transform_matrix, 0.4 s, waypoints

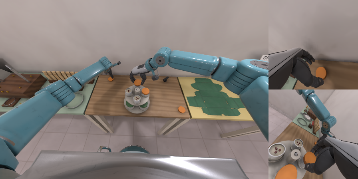R 514 -5 949, 1 0 -100, 37 93 0, 39, tips 16 19 124, 22 74 125, 4 73 125. L 676 228 847, 12 -12 -99, -73 -69 0, 61, tips 15 -9 124, 21 -85 126, 4 -85 125. Base. Head 2 53. Camera 136 3 1372, 60 2 -80, 4 -100 0
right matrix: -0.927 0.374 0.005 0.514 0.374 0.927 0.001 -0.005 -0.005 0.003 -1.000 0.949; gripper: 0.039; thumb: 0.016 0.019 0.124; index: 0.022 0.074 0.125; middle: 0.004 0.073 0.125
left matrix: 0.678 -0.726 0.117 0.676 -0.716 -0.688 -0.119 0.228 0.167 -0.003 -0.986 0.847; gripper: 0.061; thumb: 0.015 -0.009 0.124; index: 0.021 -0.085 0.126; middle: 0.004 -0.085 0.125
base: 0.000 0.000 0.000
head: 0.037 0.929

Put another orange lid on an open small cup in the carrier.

right matrix: -0.927 0.374 0.005 0.514 0.374 0.927 0.002 -0.005 -0.004 0.004 -1.000 0.949; gripper: 0.024; thumb: 0.020 0.061 0.107; index: 0.020 0.045 0.115; middle: 0.005 0.057 0.120
left matrix: 0.781 -0.611 0.131 0.680 -0.602 -0.792 -0.108 0.232 0.169 0.005 -0.986 0.821; gripper: 0.062; thumb: 0.015 -0.008 0.124
